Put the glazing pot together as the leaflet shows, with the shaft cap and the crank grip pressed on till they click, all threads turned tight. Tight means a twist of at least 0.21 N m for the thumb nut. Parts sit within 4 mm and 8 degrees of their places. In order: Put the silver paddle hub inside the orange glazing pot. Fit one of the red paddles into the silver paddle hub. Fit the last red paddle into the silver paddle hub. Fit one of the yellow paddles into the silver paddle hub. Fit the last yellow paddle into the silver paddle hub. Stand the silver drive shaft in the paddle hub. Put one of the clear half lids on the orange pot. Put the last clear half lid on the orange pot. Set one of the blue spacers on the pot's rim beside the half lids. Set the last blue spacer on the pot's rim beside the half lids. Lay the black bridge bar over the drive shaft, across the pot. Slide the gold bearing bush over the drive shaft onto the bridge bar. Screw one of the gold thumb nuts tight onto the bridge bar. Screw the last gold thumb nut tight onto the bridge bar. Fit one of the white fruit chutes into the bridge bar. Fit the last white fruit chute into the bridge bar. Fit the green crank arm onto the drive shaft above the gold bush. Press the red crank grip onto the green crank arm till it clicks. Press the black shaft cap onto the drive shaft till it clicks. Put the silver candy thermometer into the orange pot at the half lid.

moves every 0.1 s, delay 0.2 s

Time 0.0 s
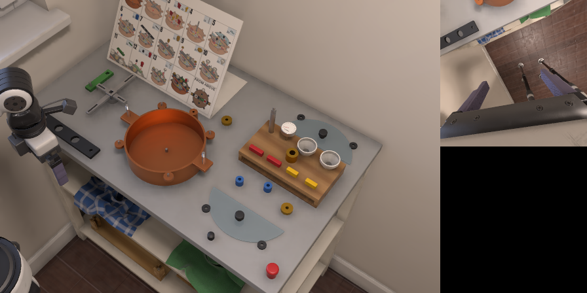C553 R408725408500600500570500429110e329691374

hold
R500497500
R500491500e500491500
R500482500e500482500
R500475500e500475500
R500472500e501475500
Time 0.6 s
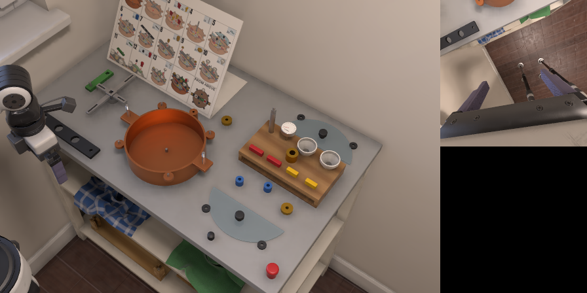C553 R408720408500600500570500429110e329688374

R500475500e501477500
R500479500e500480500
R500483500e499481500
R500489500e499485500
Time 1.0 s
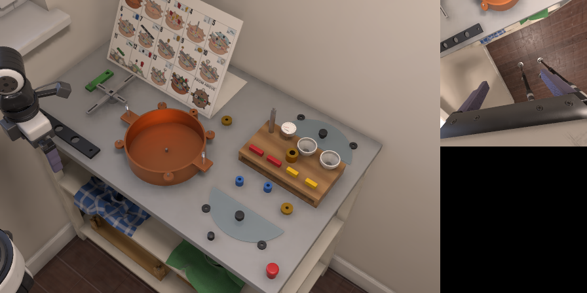C553 R408710408500600500570500429110e329678374

hold
hold
hold
hold
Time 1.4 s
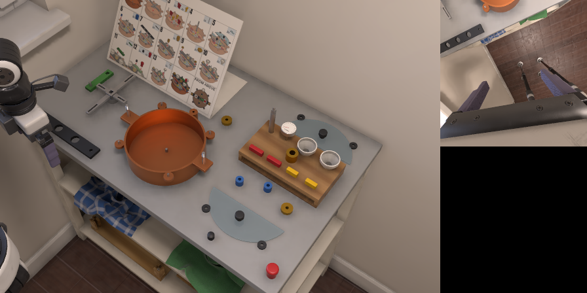C553 R408709408500600500570500429110e329675374

hold
B501500501
B509499504
B522497510
B538496518
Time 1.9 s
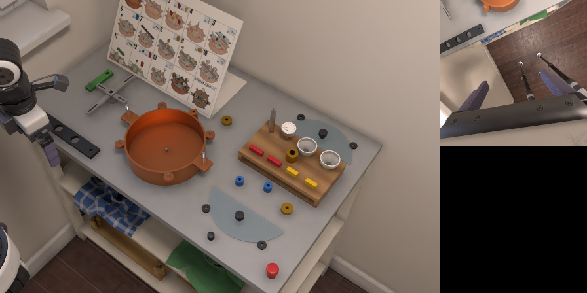C553 R408708409500600500570500429110e330675374

B551495524
B560494528
B563493530
B563493530
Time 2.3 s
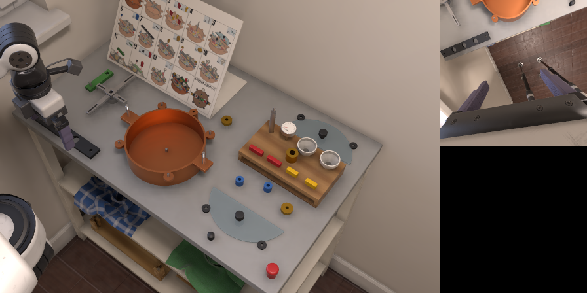C553 R417709426500600500575500434110e339675383

B558494528
B549495524
B536496518
B521498510
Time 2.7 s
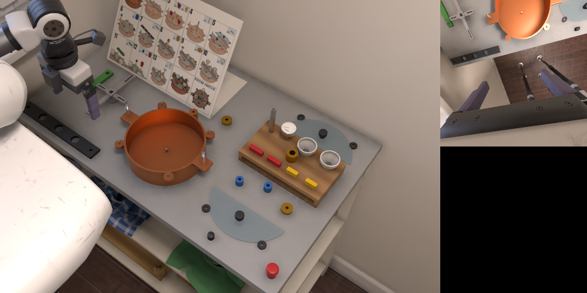C553 R424709442500600500580500439110e350675396

hold
hold
hold
hold
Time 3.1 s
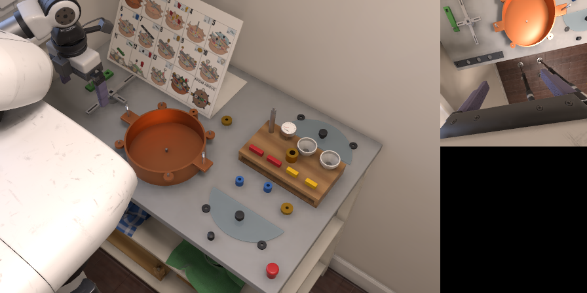C553 R425708446500600500581500441110e353675399

hold
hold
hold
R499505506500496500500
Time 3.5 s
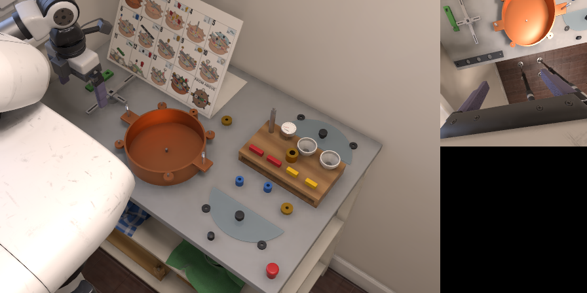C553 R425708446500600500581500441110e353675399

R498512515500490500460
R497522527500482500460
R496529536500476500460
R495534542500473500460
R494535544500472500460
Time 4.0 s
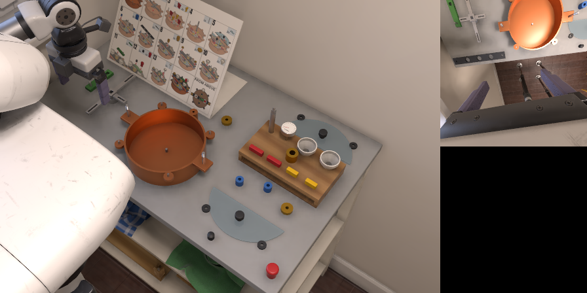C553 R424715454500600500590500456100e354675403

R494536544501471500460
R494535543501471500460
R494535543501471500460
R494535544501471500468
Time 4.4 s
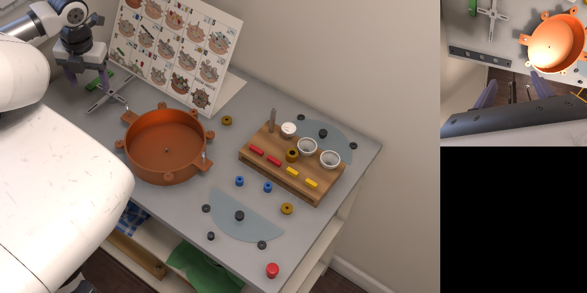C553 R422729471500600499600500493068e357678411

R495536544501471500500
R495536544500471500500
R495536544500471500500
R494536543501472500500
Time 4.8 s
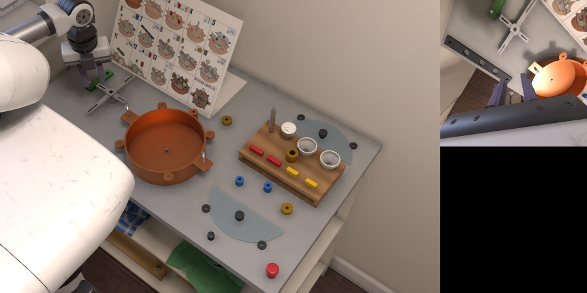C553 R419745490500600499593500537028e362684422

R495536541501473500500
R495536538501475500500
R496535532501479500500
R497532524501484500500
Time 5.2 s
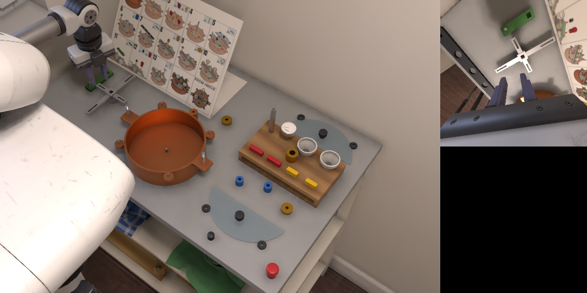C553 R417757505500600499575500566028e369691432

R499525514501490500500
R500517507
R500509502500499500500
hold
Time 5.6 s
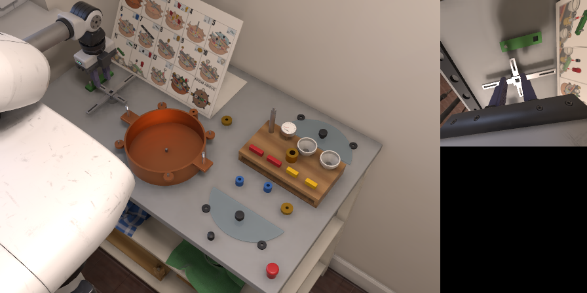C553 R416769514500600500561500579028e372697436

hold
hold
hold
R501509500
R501517501
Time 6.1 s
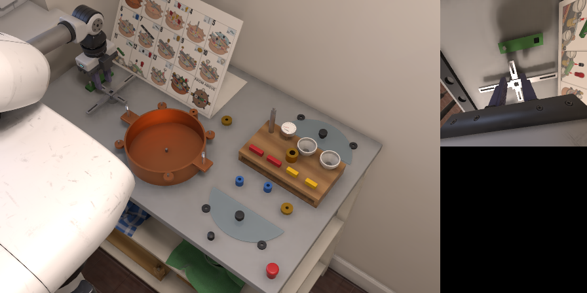C553 R416770514500600500561500579028e373698436

R501521501
R501517501
R501511499
hold
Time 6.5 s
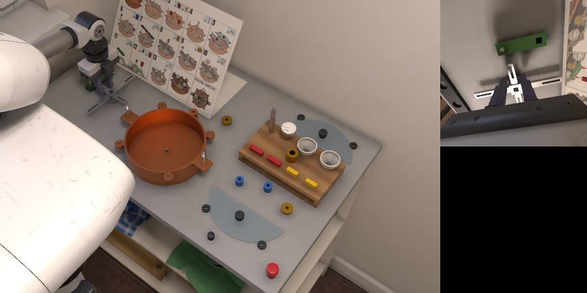C553 R416777514500600500561500579028e373701437

hold
R500500501500499500472
hold
R500500500
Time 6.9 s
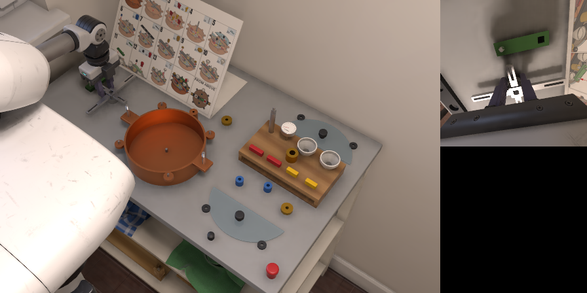C553 R417778514500600500560500580028e374702437

hold
hold
hold
hold
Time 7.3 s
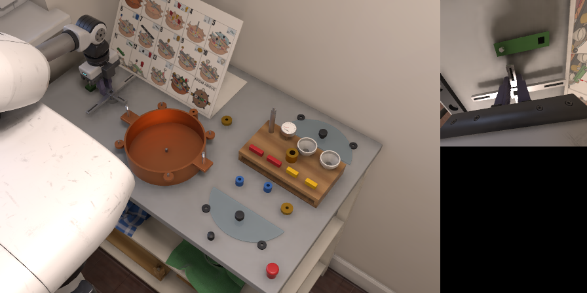C553 R417779514500600500560500580014e374702437

hold
R500489500
R502477499500502500500
R511461495501508500500
R521454488500515500500
R534457482500523500500
R542468477499529500500
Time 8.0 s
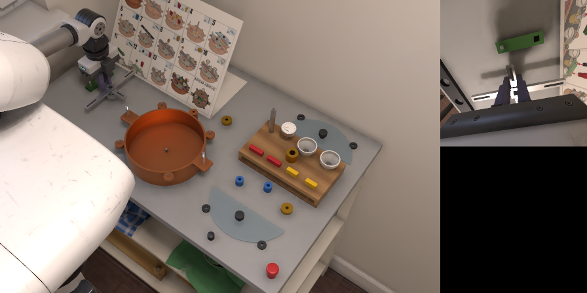C553 R421766512500600501568500573014e373695436

R548478473499533500500
R550483470500535500500
R548485465500536499500
R545486462499537499500
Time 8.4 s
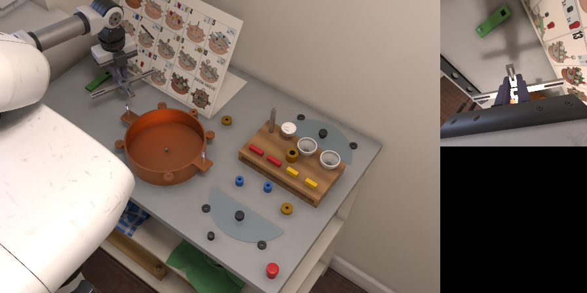C553 R436756503499600500590500543014e376689438

R540486458499537500500
R537486455499536500500
R534489452500536500500
R531495452499535500500
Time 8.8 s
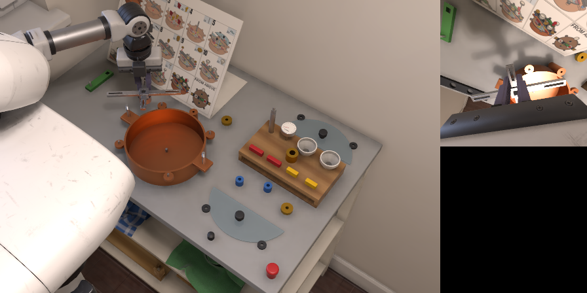C553 R454751488500600501600500493014e378686440

R526507457499530500500
R520519466499523500500
R513530478499515500500
R508534487499509500500
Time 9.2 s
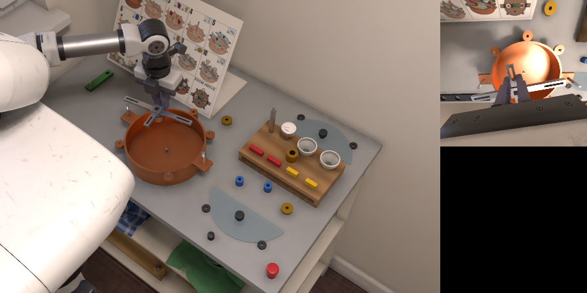C553 R466751470500600500586501450014e381687442

R503529494500504500500
R501520498500502500500
R500510500
hold
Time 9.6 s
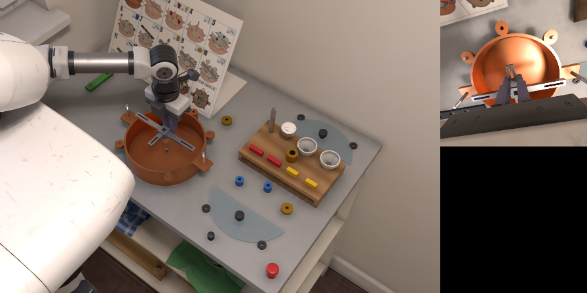C553 R469764465500600500580500440014e382693444

R500499500
hold
hold
hold
hold
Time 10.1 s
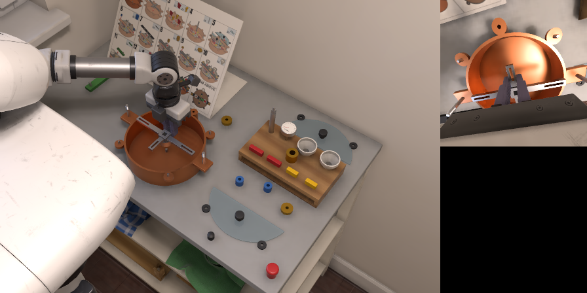C553 R469766465500600500579500439014e382694444

R499505500
R499511500499499500500
R499516499
R500516499
R500514499
R500511500
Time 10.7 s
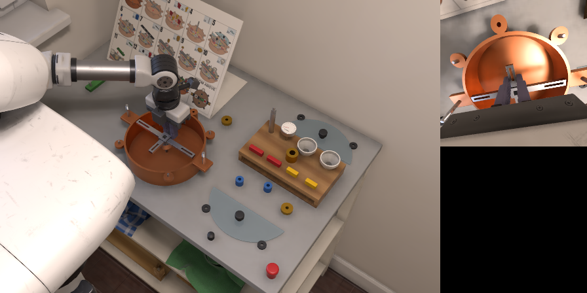C553 R468771465500600499580500440014e383697444

R500509500
R500508500
R500505500
hold
